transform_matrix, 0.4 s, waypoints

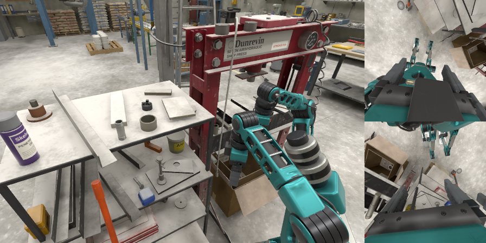R 276 -210 392, 0 0 -100, 0 100 0, 94. L 346 -6 376, 0 0 -100, 0 -100 0, 94. Camera 376 512 912, 25 -79 -56, -95 -30 -1
right matrix: -1.000 0.000 0.000 0.276 0.000 1.000 0.001 -0.210 0.000 0.001 -1.000 0.392; gripper: 0.094
left matrix: 1.000 0.001 0.002 0.346 0.001 -1.000 -0.001 -0.006 0.002 0.001 -1.000 0.376; gripper: 0.094

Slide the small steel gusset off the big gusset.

right matrix: -0.957 0.247 0.154 0.305 0.283 0.914 0.291 -0.223 -0.069 0.322 -0.944 0.342
left matrix: 1.000 0.001 0.002 0.334 0.001 -1.000 -0.001 0.022 0.002 0.001 -1.000 0.374
